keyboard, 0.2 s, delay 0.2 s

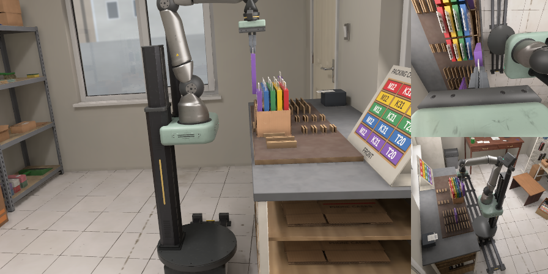R 201 52 1617, 0 100 0, -99 0 10, 1. Base. Camera 1251, -2 25 97, 100 7 0

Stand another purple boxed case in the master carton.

> f8 s40 x1
